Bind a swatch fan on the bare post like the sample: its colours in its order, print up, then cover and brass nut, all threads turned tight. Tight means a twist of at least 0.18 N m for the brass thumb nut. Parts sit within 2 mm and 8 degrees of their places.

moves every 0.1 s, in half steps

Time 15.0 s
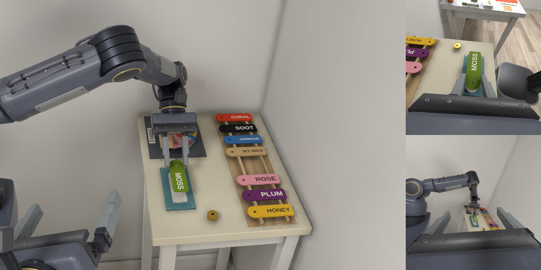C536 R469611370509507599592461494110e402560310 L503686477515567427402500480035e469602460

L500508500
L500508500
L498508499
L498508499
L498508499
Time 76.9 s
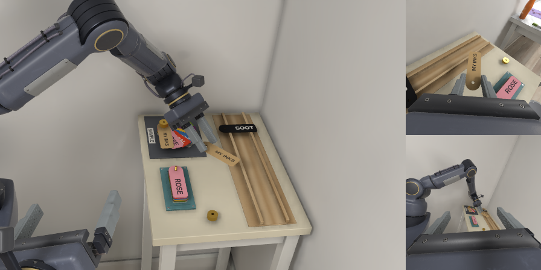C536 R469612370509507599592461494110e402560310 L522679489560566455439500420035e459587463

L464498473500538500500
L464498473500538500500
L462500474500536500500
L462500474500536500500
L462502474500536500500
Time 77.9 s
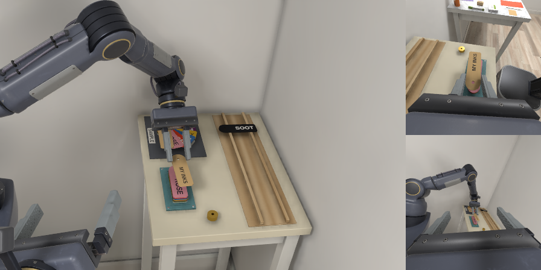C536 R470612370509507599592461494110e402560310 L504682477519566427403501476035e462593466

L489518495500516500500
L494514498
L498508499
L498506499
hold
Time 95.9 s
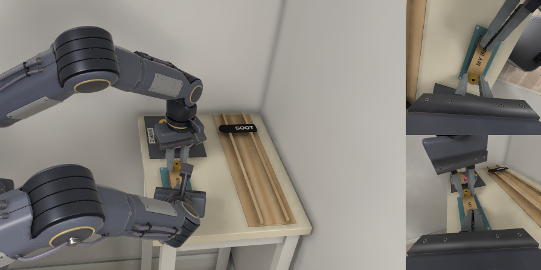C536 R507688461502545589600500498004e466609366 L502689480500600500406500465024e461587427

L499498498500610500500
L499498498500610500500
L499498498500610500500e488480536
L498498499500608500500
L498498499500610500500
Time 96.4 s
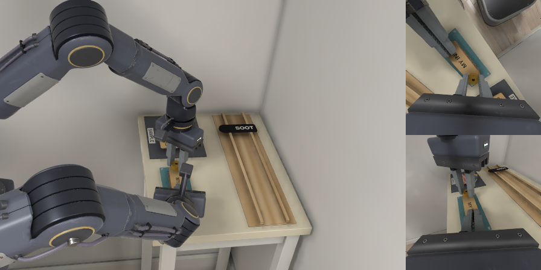C536 R507688461502545589600500498004e466609366 L502689479500600500422500562023e457581438

L498498499500610500500e487486538
L498498499500612500500
L498498499500608500500
L498498499500608500500
L498498499500608500500e488494534
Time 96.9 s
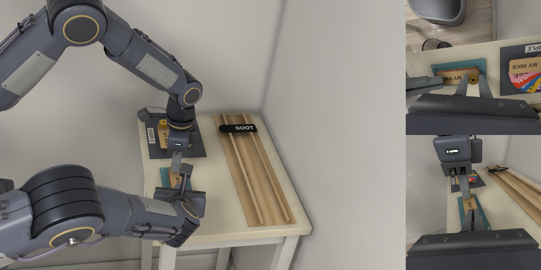C536 R507688461502545589600500498004e466609366 L502689479500600500513500599023e453577449

L498498499500610500500
L498498499500610500500
L498498499500610500500
L498498499500608500500
L498498499500608500500e492500529
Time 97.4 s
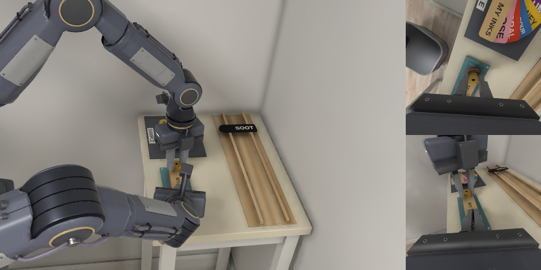C536 R507688461502545589600500498004e466609366 L502689479499600500592501540023e449576459

L498498499500608500500
L498498499501610498500
L498498499501612498500
L498498499500612500500
L498498499500608500500
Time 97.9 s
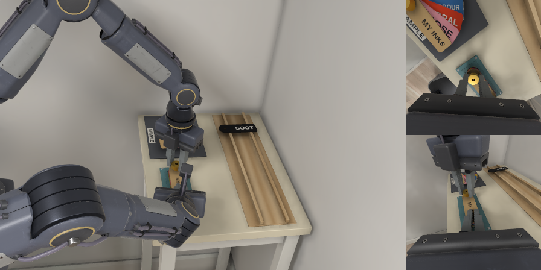C536 R507688461502545589600500498004e466609366 L502689479500600500582500443023e446576468

L498498499500602500500e493506523
L498498499500566500500
hold
hold
hold
L498498499500500500511
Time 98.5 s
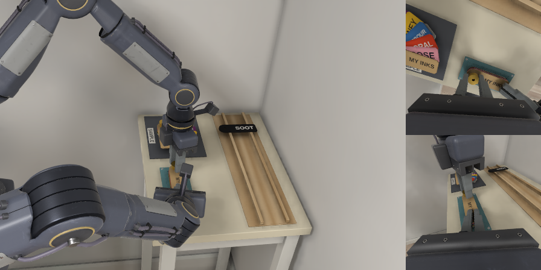C536 R507688461502545589600500498004e466609366 L502689479500600500544500410023e445577471

hold
hold
hold
hold
L499498496
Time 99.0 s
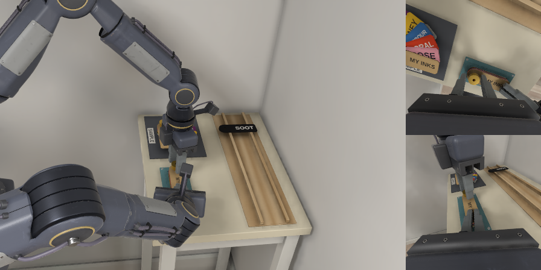C536 R507688461502545589600500498004e466609366 L502689480500600500544500410034e445577472

L499498496500474500500
L499498498500432500500
L499498498501402498500
L499498498500390500500
L498498499500392500500e517498463
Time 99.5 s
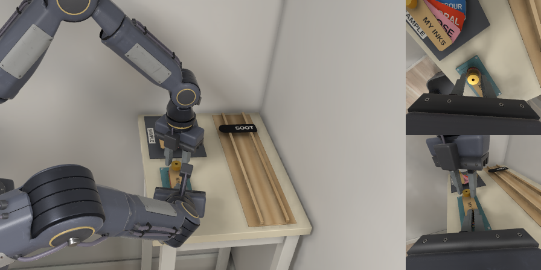C536 R507688461502545589600500498004e466609366 L503689480500600500593500464034e446576467

L498498499500390500500
L497498497500392500500
L499498498500390500500
L499498498500392500500
L499498498500392500500e517506461
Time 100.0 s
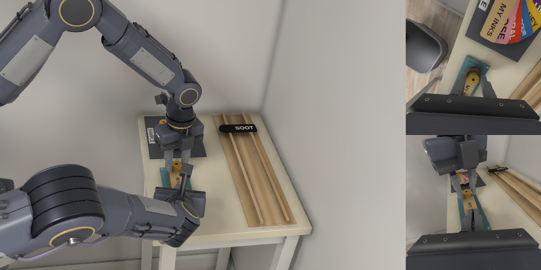C536 R507688461502545589600500498004e466609366 L503689479500600500580500560034e450575458

L498498499500390500500
L498498499500392500500
L498498499500392500500
L497500497499392502500e520514458
L499498498500394500500
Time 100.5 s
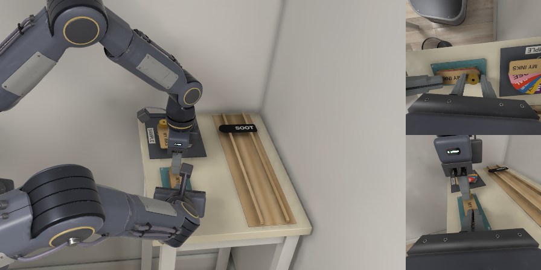C536 R507688461502545589600500498004e466609366 L502689480500600500489500599034e454577447

L499498498500392500500
L496498499500392500500
L498498499500392500500e520522458
L499500498500392500500
L499500498500394500500
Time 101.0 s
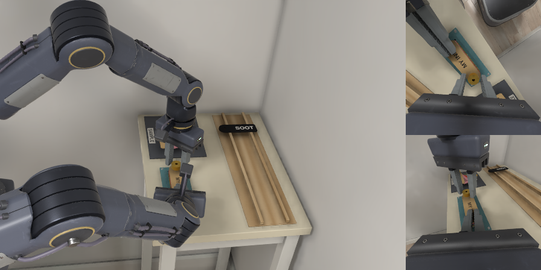C536 R507688461502545589600500498004e466609366 L503689479500600500410500544034e458582436

L499498498500392500500
L498498499500390500500e518528459
L498498499500392500500
L498498499500390500500
L499498498500392500500
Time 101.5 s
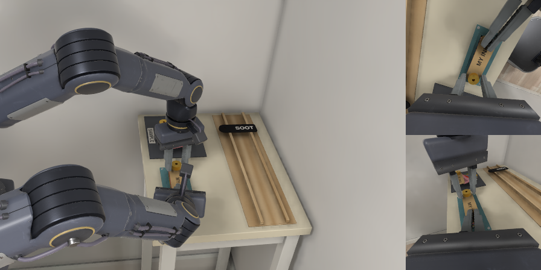C536 R507688461502545589600500498004e466609366 L503689480500600500416500446034e462588426

L499498498500394500500e516534467
L499498498500392500500
L498500499500390500500
L498500499500392500500
L498498499500390500500e513536475
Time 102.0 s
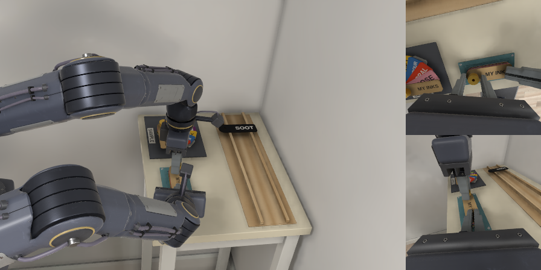C536 R507688461502545589600500498004e466609366 L503689479500600500502500400034e465596419

L499498498500392500500
L499498498500392500500
L496498499500416500500
L496498499502460501500
hold
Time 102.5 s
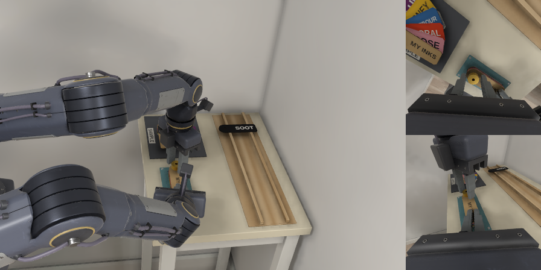C536 R507688461502545589600500498004e466609366 L502689479500600500565500424034e467602415

L500498500500500500500
hold
hold
L497498497500500500481
hold
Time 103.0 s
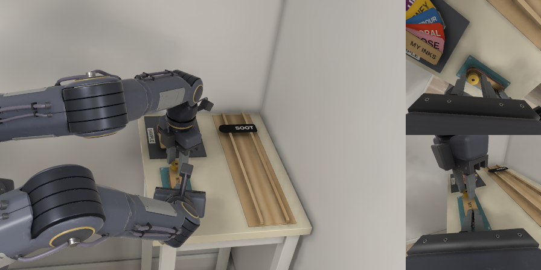C536 R507688461502545589600500498004e466609366 L502689479500600500565500424034e467602415

hold
hold
hold
hold
L500498500500524500500e502504501
L500500500500568500500
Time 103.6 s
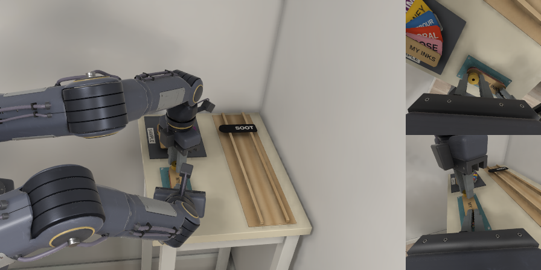C536 R506688461502545589600500498004e466609366 L502689479499600500555500416025e467602415

L498500499501600498500
L498500499501610498500e491470518
L500500500500608500500
L501500498500610500500
L501500498501610498500e489472524
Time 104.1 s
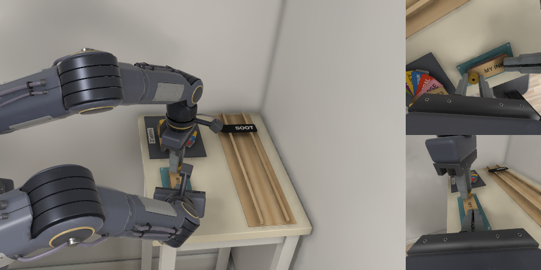C536 R506688461502545589600500498004e466609366 L502689480500600500458500409025e465594420

L499500498499610498500
R499502498 L499500498500610500500
L498498499500610500500e489476530
L498498499500608500500
L498498499500610500500
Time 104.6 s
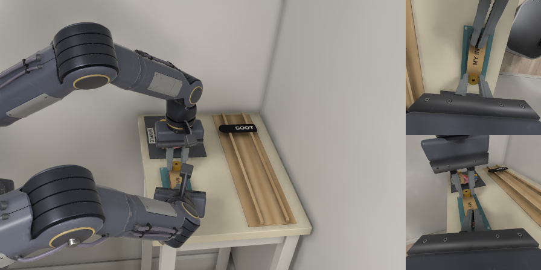C536 R507688461502545589600500498004e466609366 L502689479500600500401500489023e461587428

L498498499500612500500
L498498499500610500500e488480534
L498498499500608500500
L500498500500610500500
L500498500500608500500
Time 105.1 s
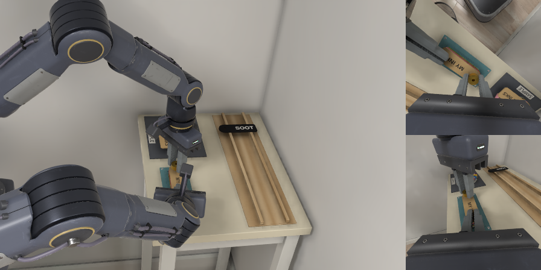C536 R507688461502545589600500498004e466609366 L502689479499600500439500579023e457580439

L500498500501608498500
L500498500501610498500e488488536
L500498500501608498500
L501498498500608500500
L501498498500608500500
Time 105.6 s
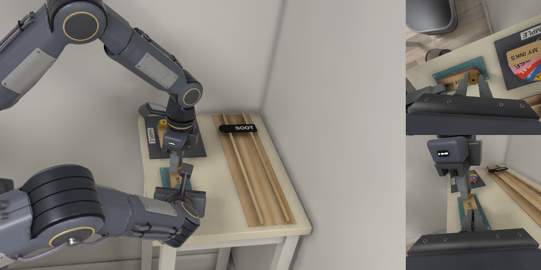C536 R507688461502545589600500498004e466609366 L502689480499600500536501593023e453577449

L499498498501608498500
L499498498501608498500e486496534
L499498498501612498500
L499498498500610500500
L499498498500610500500
